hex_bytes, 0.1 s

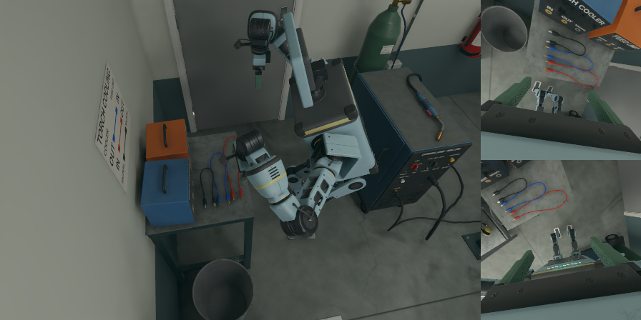R 67 772 1007, 0 100 0, 3 0 100, 110. L -14 922 665, -19 95 26, -22 -30 93, 110. Base. Camera 2049, -1 80 60, 100 1 0

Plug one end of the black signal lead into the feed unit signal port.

80080080080080080000081A88381B860837849000800800800
